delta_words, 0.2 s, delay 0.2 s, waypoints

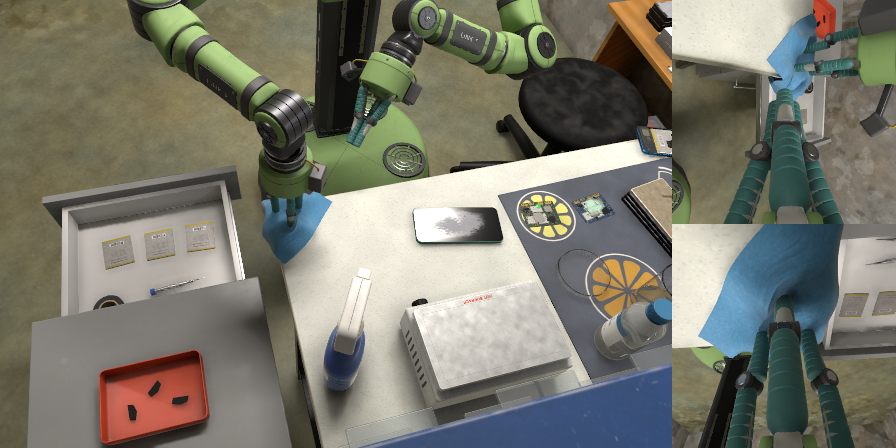R -42 777 490, 0 100 -2, -73 -1 -68, 33. L 72 706 594, -42 57 -71, -29 -82 -49, 2. Camera 1051, 5 86 51, 100 -5 0

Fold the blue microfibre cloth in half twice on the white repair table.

R right 2 down 2 near 6 tipaway 0 open 12 L near 1 tipaway 0 close 2
